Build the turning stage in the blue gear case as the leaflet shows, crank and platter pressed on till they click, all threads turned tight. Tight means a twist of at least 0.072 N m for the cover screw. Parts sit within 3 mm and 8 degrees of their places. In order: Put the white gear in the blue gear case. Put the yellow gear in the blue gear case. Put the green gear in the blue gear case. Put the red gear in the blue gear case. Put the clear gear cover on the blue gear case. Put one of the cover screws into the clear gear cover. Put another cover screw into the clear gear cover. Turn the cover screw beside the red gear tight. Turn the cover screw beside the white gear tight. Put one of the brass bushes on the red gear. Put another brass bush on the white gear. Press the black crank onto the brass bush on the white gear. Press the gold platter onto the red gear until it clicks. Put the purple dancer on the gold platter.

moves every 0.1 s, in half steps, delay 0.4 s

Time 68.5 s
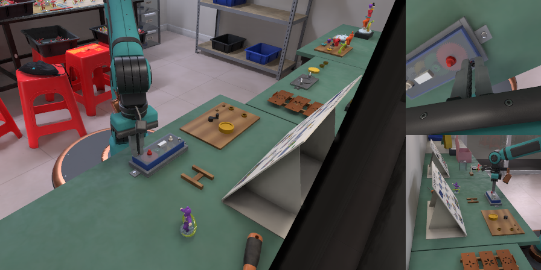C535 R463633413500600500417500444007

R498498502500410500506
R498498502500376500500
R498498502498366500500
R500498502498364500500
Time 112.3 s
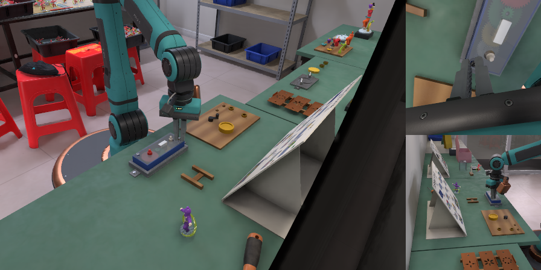C535 R491633433500600499401500511007

R500498502500638498500
R498498502500638500500
R498498502500638500500
R498498502500638500500
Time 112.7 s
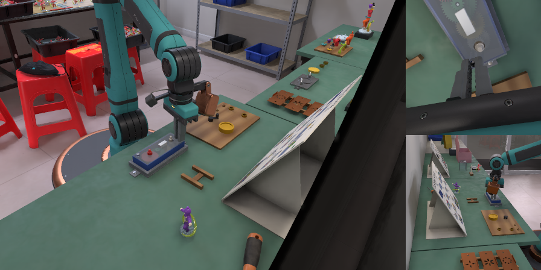C535 R491633433500600500448500585007

R498498502500638500500
R500498502500638500500
R500498502500638500500
R500498502500638500500
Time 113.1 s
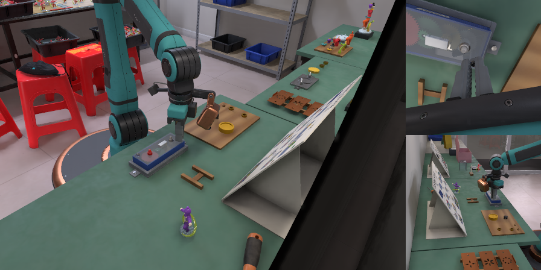C535 R491633433500600500525500597007

R500498502500638500500
R498498502500640500500
R498498500500640500500
R498498500500638500500
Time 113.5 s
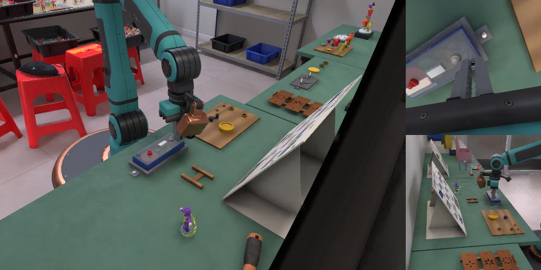C535 R491633433500600500588500548007

R500498500500638500500
R500498502500638500500
R500498502500638500500
R498498502500638500500
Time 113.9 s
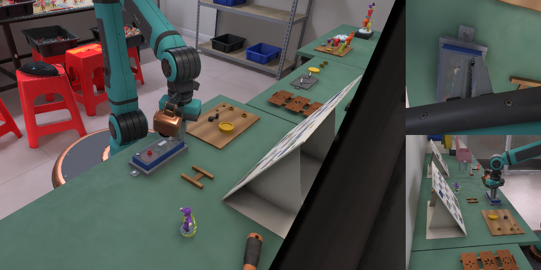C535 R491633433500600500598500479007

R498498502500638500500
R498498502500638500500
R500498502500638500500
R500498500500630500500
